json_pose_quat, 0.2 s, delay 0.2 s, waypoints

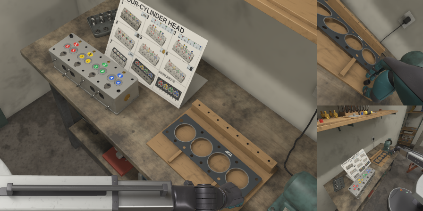R 700 -235 31, 2 -11 -99, 99 17 0, 23, tips 15 28 122, 24 66 123, 7 67 123, -9 31 78, -18 32 70. Base. Camera 266 -555 1274, 29 51 -81, 87 -50 0
{"arm": {"position": [0.700, -0.235, 0.031], "rotation": [0.043, 0.643, 0.764, -0.034], "gripper": 0.023, "thumb": [0.015, 0.028, 0.122], "index": [0.024, 0.066, 0.123], "middle": [0.007, 0.067, 0.123], "ring": [-0.009, 0.031, 0.078], "little": [-0.018, 0.032, 0.070]}, "base": [0.000, 0.000, 0.000]}

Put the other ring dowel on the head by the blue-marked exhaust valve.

{"arm": {"position": [0.701, -0.236, 0.031], "gripper": 0.012, "thumb": [0.015, 0.033, 0.122], "index": [0.024, 0.059, 0.122], "middle": [0.007, 0.062, 0.123], "ring": [-0.009, 0.031, 0.077], "little": [-0.018, 0.032, 0.071]}}
